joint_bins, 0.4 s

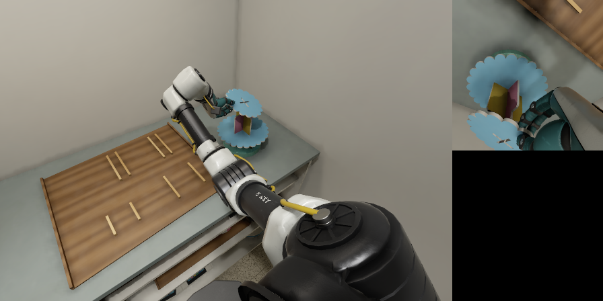R joints 43 19 69 -24 -96 -95, 515 -550 237, -7 -97 -23, 29 20 -94, 0, tips 15 39 124, 24 54 125, 6 54 126, -10 42 56, -22 42 51. Torso joints 433. Base. Head -45 45. Camera 51 -62 678, 50 -50 -71, -71 -71 0

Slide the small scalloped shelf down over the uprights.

133 120 103 102 134 122 0 128 128 128 128 128 128 128 128 128 128 128 128 128 128 128 128 128 128 128 128 128
